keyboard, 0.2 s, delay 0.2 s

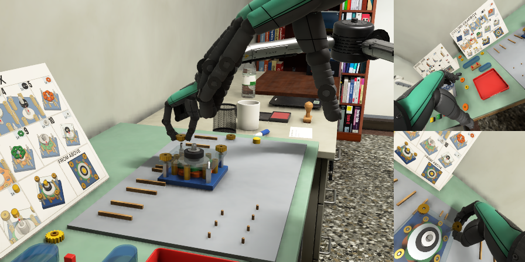R -35 317 1041, 0 100 -2, -95 1 32, 18, tips 15 30 124, 24 63 125, 5 63 125, -10 42 56, -22 42 51. L 74 101 434, 0 100 0, 98 0 -22, 96, tips 15 12 123, 21 -106 124, 4 -106 125, -13 -107 122, -28 -104 102. Base. Camera 408, 0 28 96, 100 -1 0

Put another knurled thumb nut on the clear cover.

R> f4 x15
